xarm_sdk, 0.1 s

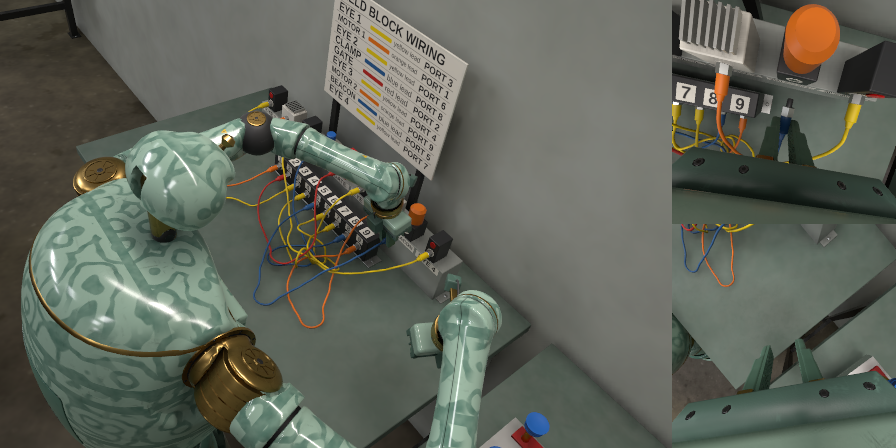R 417 -319 1071, 16 30 -94, 89 -45 1, 32. L 600 -19 983, 25 1 -97, 0 -100 -1, 13. Base. Camera -124 -601 1937, 48 51 -71, 80 -60 12
right.set_servo_cartesian([417.2, -318.6, 1070.9, 179.6, -19.9, 63.2])
right.set_gripper_position(246)
left.set_servo_cartesian([600.1, -19.0, 982.9, -179.1, -14.5, -0.2])
left.set_gripper_position(99)
base.move(0.0, 0.0, 0.0)

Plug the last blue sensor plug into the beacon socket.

right.set_servo_cartesian([417.3, -318.7, 1070.7, 179.6, -19.9, 63.2])
left.set_servo_cartesian([603.6, -18.2, 983.5, -179.1, -14.4, -0.2])
left.set_gripper_position(0)
base.move(0.0, -0.1, 0.0)
